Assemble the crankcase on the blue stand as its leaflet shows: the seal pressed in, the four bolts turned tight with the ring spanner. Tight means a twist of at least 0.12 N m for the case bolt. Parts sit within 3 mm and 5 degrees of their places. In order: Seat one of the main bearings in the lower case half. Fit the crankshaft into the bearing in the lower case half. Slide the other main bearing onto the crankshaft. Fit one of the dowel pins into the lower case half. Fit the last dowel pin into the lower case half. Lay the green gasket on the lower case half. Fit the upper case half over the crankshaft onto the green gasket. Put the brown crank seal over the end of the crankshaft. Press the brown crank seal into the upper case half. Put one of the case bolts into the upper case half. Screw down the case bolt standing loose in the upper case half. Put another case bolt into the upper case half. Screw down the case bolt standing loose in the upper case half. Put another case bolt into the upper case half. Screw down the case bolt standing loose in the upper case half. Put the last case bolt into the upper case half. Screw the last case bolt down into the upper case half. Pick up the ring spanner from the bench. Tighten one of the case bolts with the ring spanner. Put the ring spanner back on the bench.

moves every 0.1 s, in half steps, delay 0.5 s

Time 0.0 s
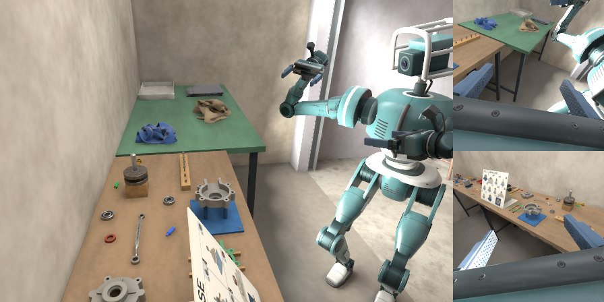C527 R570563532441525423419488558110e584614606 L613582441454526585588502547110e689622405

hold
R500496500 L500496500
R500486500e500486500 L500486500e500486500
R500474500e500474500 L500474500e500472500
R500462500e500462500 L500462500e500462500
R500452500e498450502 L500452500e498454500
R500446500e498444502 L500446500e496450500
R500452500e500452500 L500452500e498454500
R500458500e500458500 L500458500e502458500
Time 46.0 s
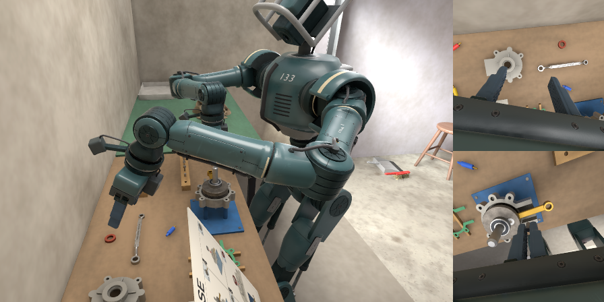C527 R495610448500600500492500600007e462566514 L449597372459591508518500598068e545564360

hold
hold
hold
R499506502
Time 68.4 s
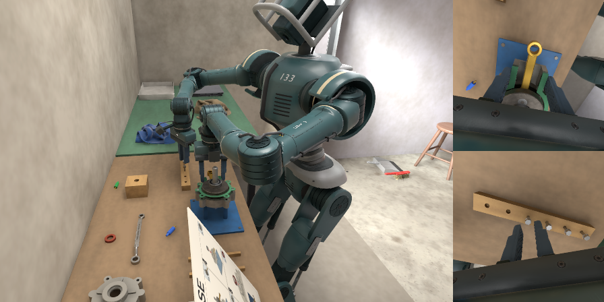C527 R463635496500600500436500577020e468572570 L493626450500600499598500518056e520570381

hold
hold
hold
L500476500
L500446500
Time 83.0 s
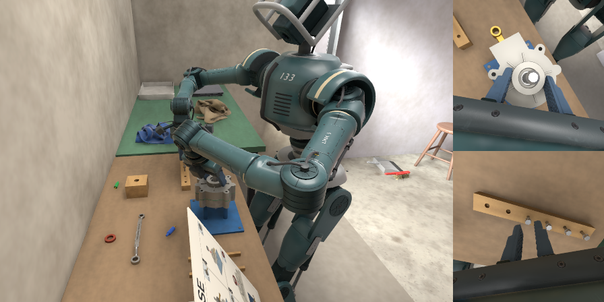C527 R463635496500600500436500577020e468571570 L495617436529585543583500445052e539576366

L500500500
hold
L500496500
L500476500
L498452499500498500484
L488428497500492500500e494460493
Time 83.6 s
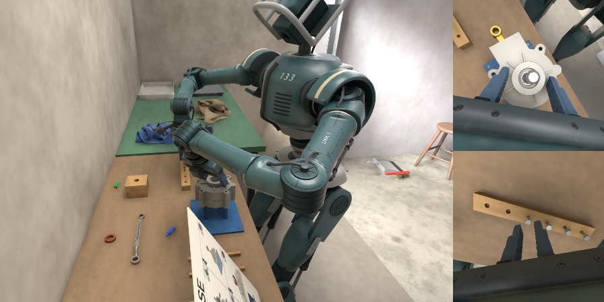C527 R463635496500600500436500577020e468571570 L495618436529585544583500445062e539576366

L475418492500482500500e491456496
L446440485500456500500
L420478479498430499500
L405514473498416499500
L401532469497414501500
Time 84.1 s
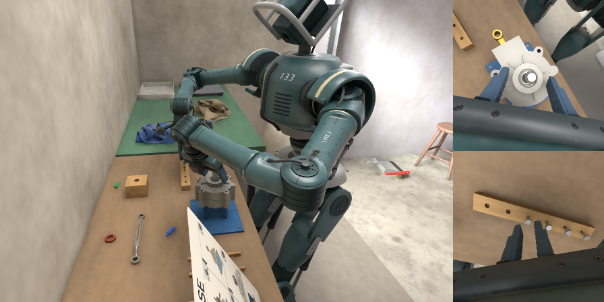C527 R463635496500600500436500577020e468571570 L495613436528585544584500445059e538574366

L401550467497412501500
L401560467497414501500
L402564465500414500500
L403564463500414500500
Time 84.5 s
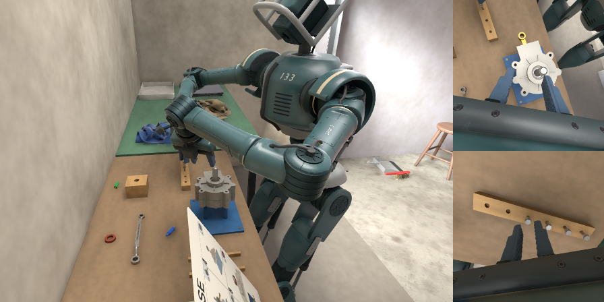C527 R463635496500600500436500577020e468571570 L485601433514586550596500473046e538568364

L404564461497414501500
L405564462497416501500
L405564462498416499500
L408566461498416499500e442512552
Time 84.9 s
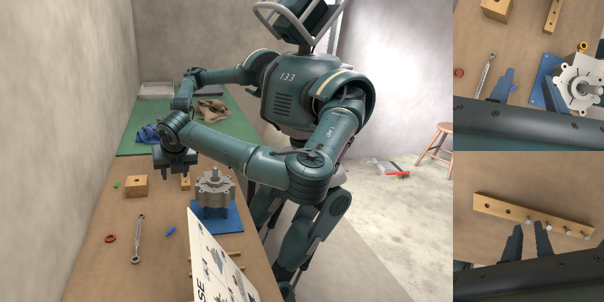C527 R464635496500600500436500577020e468571570 L464610426483586547594500534046e539570364

L412564460498418499500e440516562
L418560463497426501500
L443554475497446501500
L471544486497466501500
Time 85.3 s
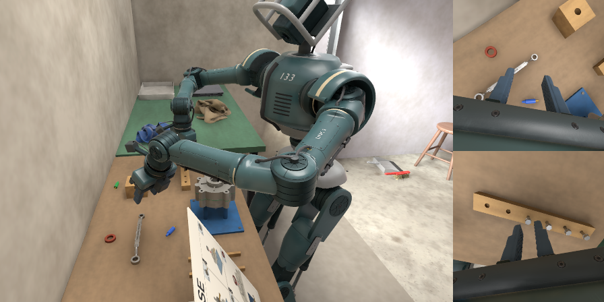C527 R463635496500600500436500577020e468571570 L444622418459587529557500582046e533574369

L490524494498484499500
L498510499
hold
L502502501499500502500
